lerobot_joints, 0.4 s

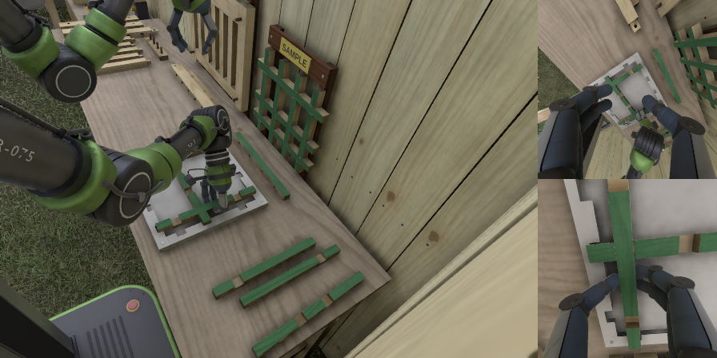R joints -39 23 54 -27 -107 -54, 452 31 31, -12 1 -99, 1 100 1, 18, tips 0 -17 145, 12 17 146, -12 18 146. L joints 17 17 119 34 -107 143, 531 302 343, 0 0 -100, 78 -62 0, 40, tips 0 29 145, 12 -28 147, -12 -28 147. Torso joints 752. Base. Camera 228 -459 721, 43 53 -73, 84 -53 11
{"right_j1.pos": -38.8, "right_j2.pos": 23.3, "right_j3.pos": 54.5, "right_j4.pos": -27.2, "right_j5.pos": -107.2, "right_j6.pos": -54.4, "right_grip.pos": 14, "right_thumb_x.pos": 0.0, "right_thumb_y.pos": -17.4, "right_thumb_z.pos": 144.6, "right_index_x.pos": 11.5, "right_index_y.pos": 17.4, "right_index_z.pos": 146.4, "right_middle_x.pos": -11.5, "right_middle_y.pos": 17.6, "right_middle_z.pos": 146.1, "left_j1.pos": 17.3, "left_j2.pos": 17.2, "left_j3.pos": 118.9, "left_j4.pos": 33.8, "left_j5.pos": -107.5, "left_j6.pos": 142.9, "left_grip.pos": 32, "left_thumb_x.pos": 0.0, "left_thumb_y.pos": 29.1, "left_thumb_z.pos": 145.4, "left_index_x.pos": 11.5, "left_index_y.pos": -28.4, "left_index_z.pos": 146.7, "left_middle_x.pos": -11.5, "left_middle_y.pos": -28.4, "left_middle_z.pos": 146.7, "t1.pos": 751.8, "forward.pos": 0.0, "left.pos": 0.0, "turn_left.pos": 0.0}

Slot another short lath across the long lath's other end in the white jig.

{"right_j1.pos": -38.8, "right_j2.pos": 22.9, "right_j3.pos": 55.5, "right_j4.pos": -27.5, "right_j5.pos": -107.9, "right_j6.pos": -54.7, "right_grip.pos": 26, "right_thumb_x.pos": 0.0, "right_thumb_y.pos": -27.0, "right_thumb_z.pos": 144.5, "right_index_x.pos": 11.5, "right_index_y.pos": 28.1, "right_index_z.pos": 145.6, "right_middle_x.pos": -11.5, "right_middle_y.pos": 27.3, "right_middle_z.pos": 145.2, "left_j1.pos": 17.4, "left_j2.pos": 17.2, "left_j3.pos": 119.0, "left_j4.pos": 33.8, "left_j5.pos": -107.5, "left_j6.pos": 142.9, "left_grip.pos": 32, "left_thumb_x.pos": 0.0, "left_thumb_y.pos": 30.1, "left_thumb_z.pos": 145.3, "left_index_x.pos": 11.5, "left_index_y.pos": -28.5, "left_index_z.pos": 146.2, "left_middle_x.pos": -11.5, "left_middle_y.pos": -28.5, "left_middle_z.pos": 146.2, "t1.pos": 751.8, "forward.pos": 0.1, "left.pos": 0.0, "turn_left.pos": 0.0}
